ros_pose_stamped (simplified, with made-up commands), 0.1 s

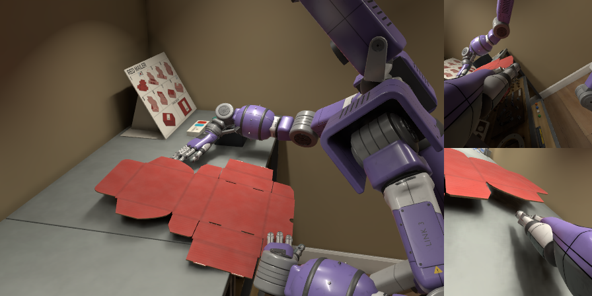R 651 -198 772, 4 27 -96, 51 82 25, 29, tips 56 104 74, 27 144 97, 4 153 102, -17 145 97. L 258 195 737, 8 -36 -93, -20 91 -37, 30, tips 56 -104 74, 26 -144 97, 5 -154 101, -17 -146 96. Base. Camera 97 992 1385, 34 -86 -37, -93 -36 0
right_pose: {position: {x: 0.6513, y: -0.1980, z: 0.7718}, orientation: {x: -0.265, y: -0.954, z: -0.137, w: 0.015}}
right_gripper: {position: 0.0295}
right_thumb: {thumb_x: 0.0557, thumb_y: 0.1041, thumb_z: 0.0742}
right_index: {index_x: 0.0270, index_y: 0.1436, index_z: 0.0967}
right_middle: {middle_x: 0.0043, middle_y: 0.1534, middle_z: 0.1021}
right_ring: {ring_x: -0.0175, ring_y: 0.1454, ring_z: 0.0972}
left_pose: {position: {x: 0.2579, y: 0.1951, z: 0.7373}, orientation: {x: -0.107, y: 0.976, z: -0.186, w: 0.019}}
left_gripper: {position: 0.0299}
left_thumb: {thumb_x: 0.0557, thumb_y: -0.1039, thumb_z: 0.0744}
left_index: {index_x: 0.0264, index_y: -0.1435, index_z: 0.0969}
left_middle: {middle_x: 0.0045, middle_y: -0.1541, middle_z: 0.1012}
left_ring: {ring_x: -0.0172, ring_y: -0.1460, ring_z: 0.0958}
base: {forward: 0.0000, left: 0.0000, turn_left: 0.000}

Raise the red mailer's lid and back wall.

right_pose: {position: {x: 0.6525, y: -0.1779, z: 0.7664}, orientation: {x: -0.242, y: -0.956, z: -0.162, w: 0.019}}
right_gripper: {position: 0.0291}
right_thumb: {thumb_x: 0.0556, thumb_y: 0.1037, thumb_z: 0.0749}
right_index: {index_x: 0.0267, index_y: 0.1431, index_z: 0.0969}
right_middle: {middle_x: 0.0045, middle_y: 0.1535, middle_z: 0.1021}
right_ring: {ring_x: -0.0174, ring_y: 0.1453, ring_z: 0.0973}
left_pose: {position: {x: 0.2577, y: 0.1951, z: 0.7372}, orientation: {x: -0.108, y: 0.977, z: -0.184, w: 0.018}}
left_gripper: {position: 0.0294}
left_thumb: {thumb_x: 0.0552, thumb_y: -0.1045, thumb_z: 0.0746}
left_index: {index_x: 0.0263, index_y: -0.1432, index_z: 0.0972}
left_middle: {middle_x: 0.0046, middle_y: -0.1533, middle_z: 0.1017}
left_ring: {ring_x: -0.0182, ring_y: -0.1440, ring_z: 0.0984}
base: {forward: 0.0000, left: -0.0002, turn_left: 0.000}
